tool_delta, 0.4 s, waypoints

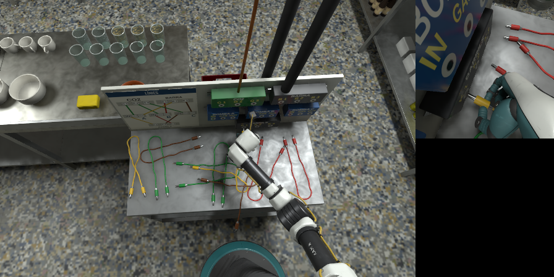R 151 1099 434, -47 79 41, 87 50 4, 3, tips 20 35 106, 18 60 107, 6 46 61, -10 44 55, -22 42 50. Base. Camera 2003, -1 93 36, 100 1 0

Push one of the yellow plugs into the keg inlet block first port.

R506500502500500500497t500509495i502491495m500500501r500500501l500500500 B500500500
